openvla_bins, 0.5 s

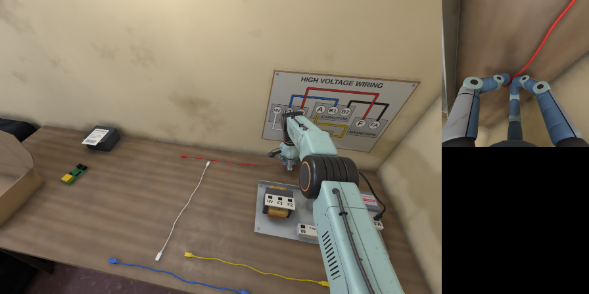R 313 85 940, 17 72 67, 19 -69 70, 3, tips 0 -19 144, 3 1 145, -6 2 147. Base. Head 3 44. Camera 744, 0 -72 -70

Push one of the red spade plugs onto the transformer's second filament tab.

128 116 115 128 128 128 60 128 123 132 132 131 136 124 131 137 128 128 128 128 128
